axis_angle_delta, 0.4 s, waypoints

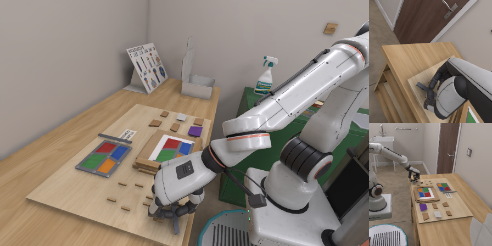R 431 255 27, 2 -12 -99, 91 42 -3, 0, tips 25 54 154, 27 78 156, 9 62 99, -14 57 88, -30 57 79. Base. Camera 391 541 484, 13 -85 -51, -97 -22 12

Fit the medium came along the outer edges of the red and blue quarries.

position: 0.0 0.0 1.6; rotation: -0.63 0.77 0.11 0.1; thumb: 0.0 0.3 -0.1; index: 0.0 -0.2 -0.1; middle: 0.0 0.0 -0.6; ring: 0.0 0.1 -0.5; little: 0.0 0.1 -0.4
base: 0.0 0.0 0.0
